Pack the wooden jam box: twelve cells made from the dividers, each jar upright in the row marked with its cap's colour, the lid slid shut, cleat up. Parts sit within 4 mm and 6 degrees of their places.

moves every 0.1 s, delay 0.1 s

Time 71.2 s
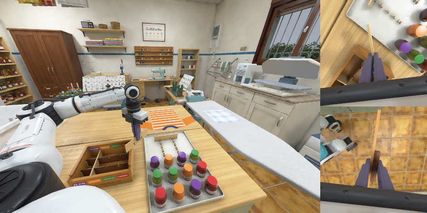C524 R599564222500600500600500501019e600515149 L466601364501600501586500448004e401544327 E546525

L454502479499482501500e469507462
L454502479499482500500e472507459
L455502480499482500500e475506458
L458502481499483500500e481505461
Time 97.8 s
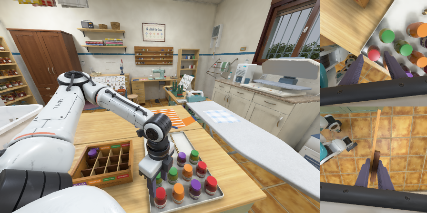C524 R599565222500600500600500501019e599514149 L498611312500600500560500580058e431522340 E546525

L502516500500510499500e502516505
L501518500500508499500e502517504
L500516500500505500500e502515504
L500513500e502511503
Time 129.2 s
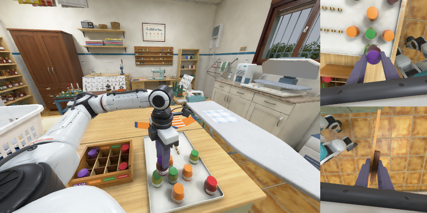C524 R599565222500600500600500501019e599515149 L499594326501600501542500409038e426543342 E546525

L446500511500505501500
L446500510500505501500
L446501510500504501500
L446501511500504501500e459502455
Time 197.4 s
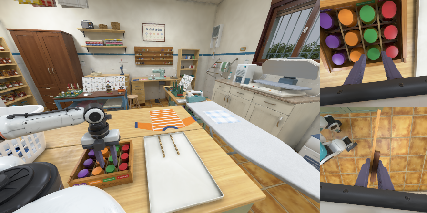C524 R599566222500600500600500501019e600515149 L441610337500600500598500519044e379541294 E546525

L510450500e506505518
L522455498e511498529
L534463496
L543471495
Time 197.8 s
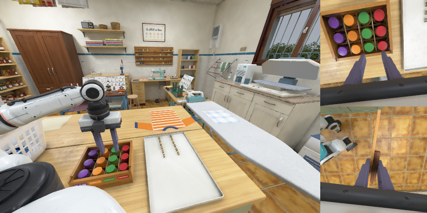C524 R599566222501600500600499501019e600515149 L448590336500600501598500519044e382542301 E546525

L548475495
L549477495
L546480495
L535485495
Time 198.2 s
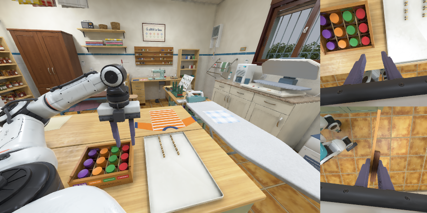C524 R599566222501600500600499501019e600515149 L468578334500600500598500519044e397542324 E546525

Re500500501 L524489497e523495518
L518492498e516491511
L518491498e516490510
L518492498
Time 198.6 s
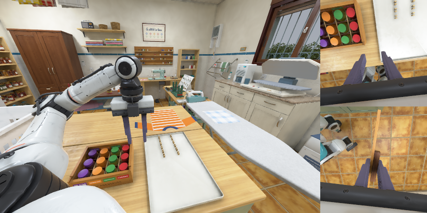C524 R599566222501600500600499501019e600515149 L478574333500600500598500519044e410540334 E546525

L525489498
L536484496
L536484496e535484514
L526488497
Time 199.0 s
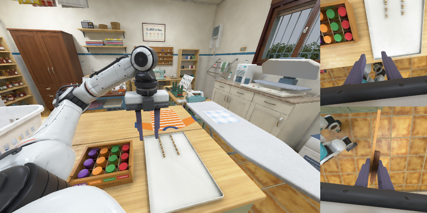C524 R599566222501600499600499501019e600515149 L491568331500600500598500518044e423536340 E546525

L514493498
hold
hold
hold
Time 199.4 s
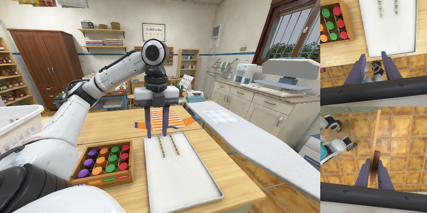C524 R599566222501600500600499501019e600515149 L496565330500600500598500519044e431532343 E546525

B499500502
B496500508
B491500517
B486500526
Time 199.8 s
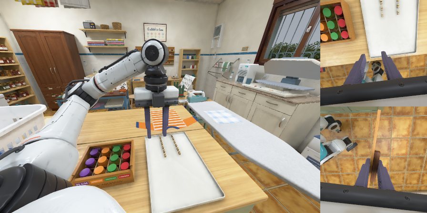C524 R599566222500600500600500501019e599515148 L496565330500600500598500519044e431532343 E546525

R499499500 B481499533
B477499541
L499500499 B474499548
R499499500 B470499555
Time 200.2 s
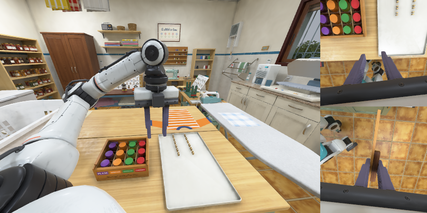C524 R599566222500600499600500501019e599515148 L496565330500600500598500519044e433532345 E546525

R499499501 L499500500500499500500 B467498561
B464498566
L499499500 B462497570
B460497574
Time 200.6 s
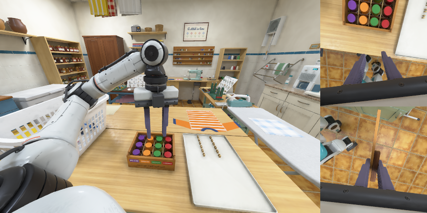C524 R599566222500600499600500501019e599514147 L496565330500600500598500519044e435532345 E546525

B458497578
B456497581
B455497582
B456497582
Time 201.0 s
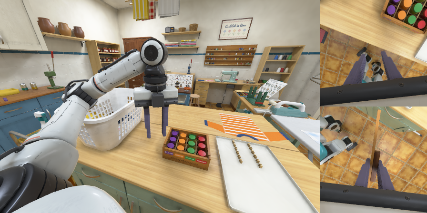C524 R599566222500600499600500501019e599514147 L496565330500600500598500519044e436532346 E546525

L500500499 B456496581
B456496580
B457497578
B459497576
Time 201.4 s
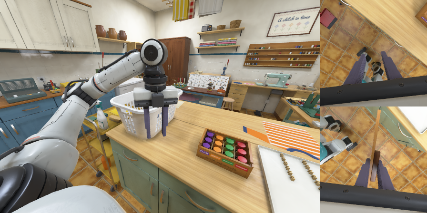C524 R599566222500600499600500501019e599514147 L496565330500600500598500519044e435532346 E546525

B462497572
L501500500 B464498567
B467498562
B470499556
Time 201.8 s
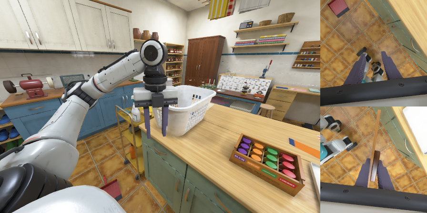C524 R599566222500600499600500501019e599514148 L496565330500600500598500519044e434532345 E546525

L501500500500500500500 B473499549
B477499542
B481499535
B486500527
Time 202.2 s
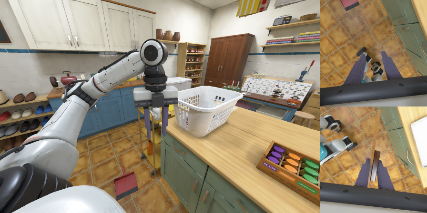C524 R599566222501600499600499501019e600514148 L496565330501600500598499519044e432532344 E546525

B490500518
R500500500 B495500510
R501500499 L502500500
R501500499
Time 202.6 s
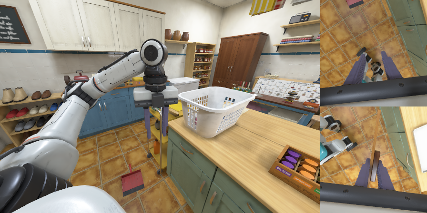C524 R599566222501600500600499501019e600515149 L496565330500600500598500519044e430532343 E546525

hold
hold
hold
R500499500
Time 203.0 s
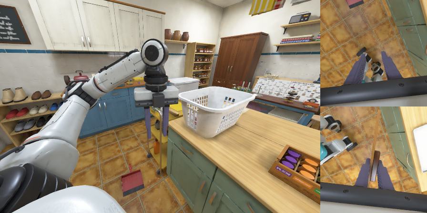C524 R599566222500600500600500501019e600515149 L496565330500600500598500519044e430532343 E546525

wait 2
E494500
E474501
E444503
E410504
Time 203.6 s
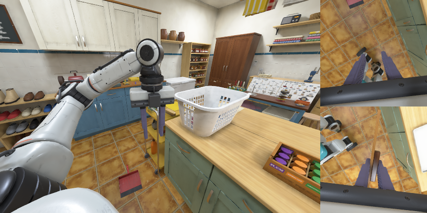C524 R599566227501600500600500507019e604515155 L490565330500600500597500525044e424532338 E542525

E382506
E365506
E361507
E372506
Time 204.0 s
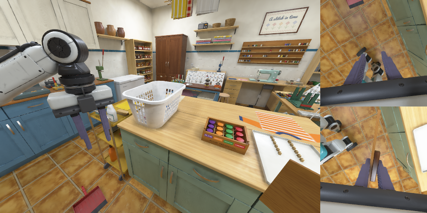C525 R587565276501600500584500554019e627514215 L443565314500600500573500568044e381531289 E514526

E395505
E428503
hold
hold
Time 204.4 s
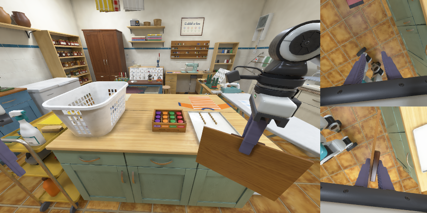C527 R559565310501600500554500584019e621514271 L412564283500600500537500593044e366531234 E489527

hold
hold
hold
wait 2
R498502508503499499500
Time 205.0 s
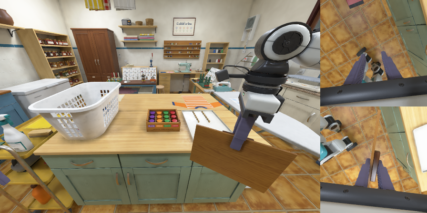C527 R557565312501600500551500586019e620514275 L411564280500600500534500594044e366531229 E487527

R496505517506498498500
R494508530510497497500
R491510542514497497500
R489508548517496496500
